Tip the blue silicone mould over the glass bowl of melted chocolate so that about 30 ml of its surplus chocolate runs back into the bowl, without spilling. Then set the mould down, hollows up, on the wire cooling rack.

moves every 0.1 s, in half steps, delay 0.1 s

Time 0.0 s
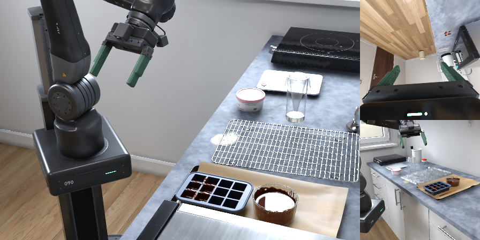C530 R458632528455567441578496437110e411573614

hold
R511510502501504494500
R528526504503510485500
R546542506508516478500
R557552508508520472500
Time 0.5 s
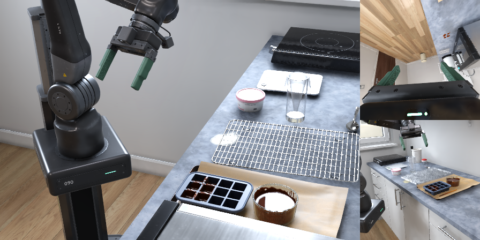C530 R463637529458573446572491432110e416573611

R566562511509524465500
R570568512510526461500
R572572509512528459500
R570572510511528457486
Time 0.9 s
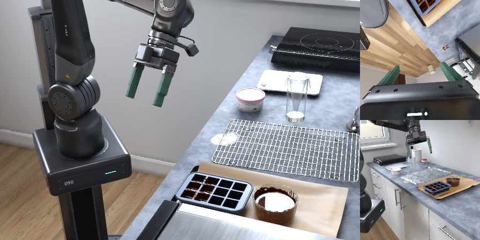C530 R478652531471586459553479418110e425573607

R567570508511528457500
R565568507511528457469
R560568506511528457500
R556566504511528457466
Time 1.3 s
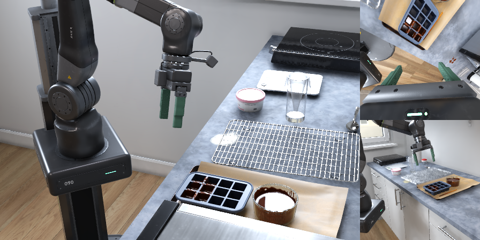C530 R493668533492595471526474407079e432574603

R554566503511528457500
R552566503511528457493
R547564500511528457500
R543562499511528457500
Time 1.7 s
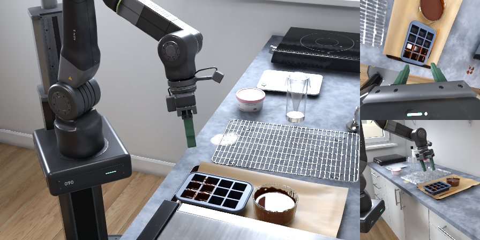C530 R505682534518596478497479402056e437576599

R540560498512526459500
R535558499512526461500
R528552496509524463500
R522542495507520468500
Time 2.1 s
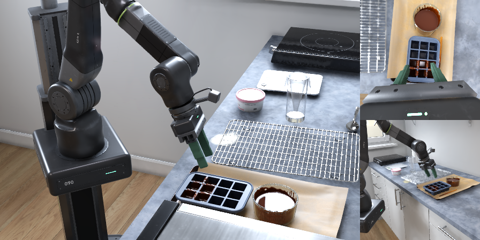C530 R513695533541589480473491404056e443578593

R514534497507516474500
R510524498504512481500
R506514499502508489500
hold
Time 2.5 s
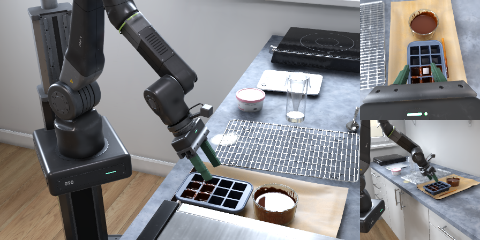C530 R516701532552583479463500407056e447580590

R498500500
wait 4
R497498503
hold
hold
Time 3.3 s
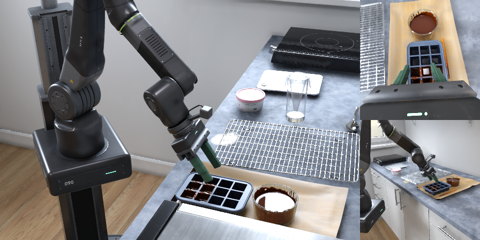C530 R516701532552583479463500407056e447580590

R500500498
R503508487
R509518476
R515528472
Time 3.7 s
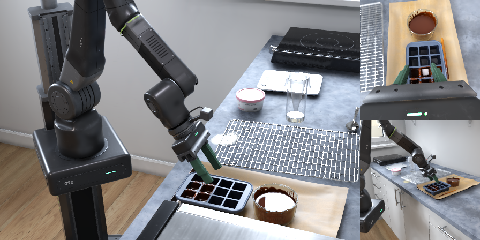C530 R517703530552583479463500407056e449581587

R515532474500502498500
R512534481
R510532490
R507526494500500500500
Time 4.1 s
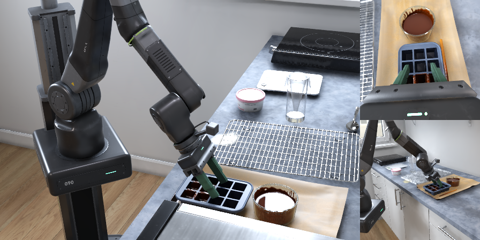C530 R520710525552583478462500408056e456585581

R504518499
R500510500
hold
hold
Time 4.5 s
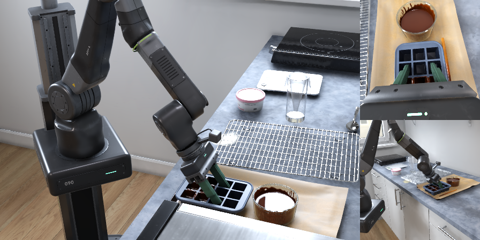C530 R521713525552583478462500408056e458587579

R498498502500500500460
R498498502500500500460
R498498502500500500460
R498498500
hold
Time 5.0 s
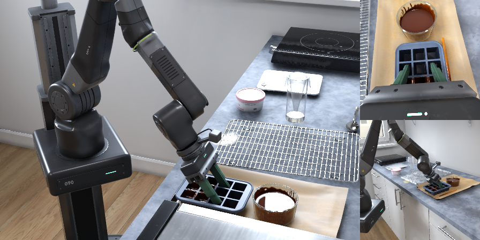C530 R521713525552583479462500408050e458587579

R498498500500500500460
R498498500500500500490
R498498500500500500490
R498498500500500500490
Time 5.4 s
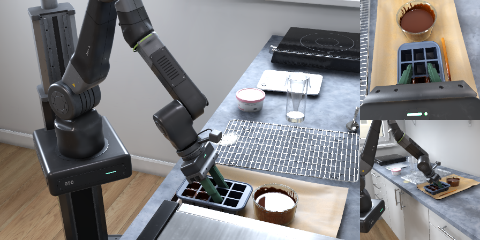C530 R521713525552583479462500408038e458587579

R498498502500500500490
R498498502500500500490
hold
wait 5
R498482498
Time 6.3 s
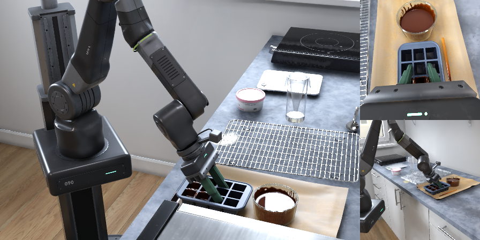C530 R521713525552583479462500408038e459587579

R498462498
R499446494
R503436487498500500500
R517434472491500504500
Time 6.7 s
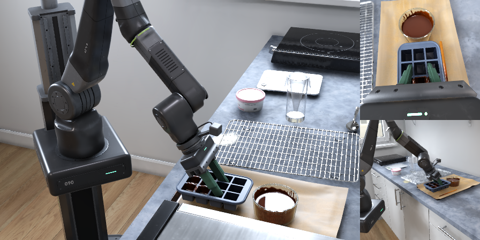C530 R521705524552583479462500408038e453583583

R529438461479500508500
R535452462472500512500
R538464465470500511500
R538476467470500511500
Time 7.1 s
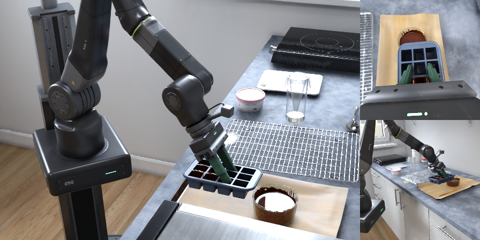C530 R528693516546582466463483409038e455583586

R536482470470500511500
R539484471470500511500
R545484470468500513500
R552484464466500513500
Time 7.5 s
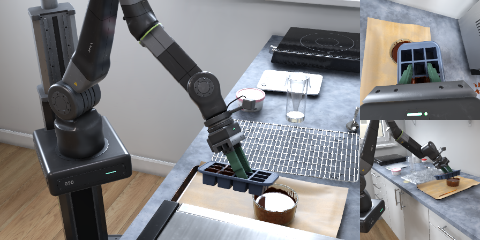C530 R537690509539576448465460415038e462587583

R557484459464498514500
R560488456466498513500
R562490456470500511500
R561492458475500509500
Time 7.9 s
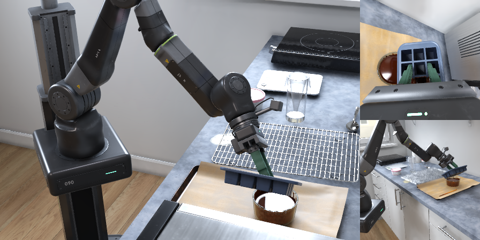C530 R550687500531564430471436429038e473595579

R552494464483500506500
R533496474491500504500
R512496487
R500496498
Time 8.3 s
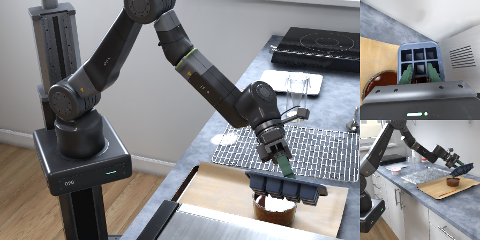C530 R560687493529558423474428436038e480601576

hold
hold
hold
hold
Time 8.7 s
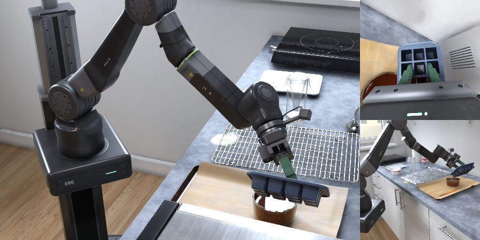C530 R560687493529558423474428436038e480601576

hold
hold
hold
hold
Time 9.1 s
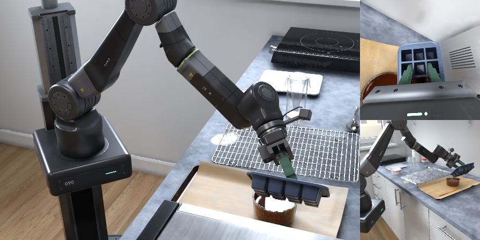C530 R560687493529558423474428436038e480601576

hold
hold
R499496504491500504500
R500494508483500506500
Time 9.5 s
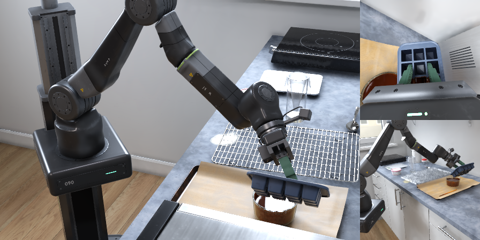C530 R560687493528557423474427436038e480601576

R501496512479500508500
R501498514476498511500
R503500514474498512500
R503498514471500510500
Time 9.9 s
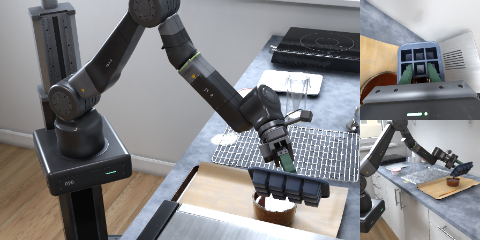C530 R561687495525545415480416450038e483604577

R501496514472500512500
R503496516470500513500
R503494516470500513500
R503496516472500512500
